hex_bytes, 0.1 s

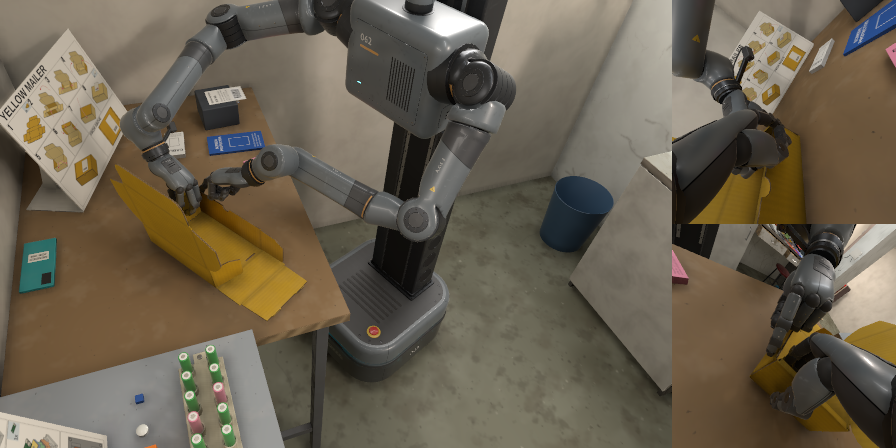R -341 899 910, -7 99 -11, 84 0 -55, 26, tips 17 26 124, 26 69 125, 6 68 124, -13 39 66. L -246 890 908, -31 93 -18, 91 23 -35, 0, tips 35 -77 94, 30 -110 121, 6 -40 64, -13 -37 59. Base. Camera 1743, 4 72 69, 100 -5 0

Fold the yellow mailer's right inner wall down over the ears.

7FC7F87D0800800800A65800800800800800800800800800800800800800800800800800800FFF8008008008008008008008008008008008008008007FD
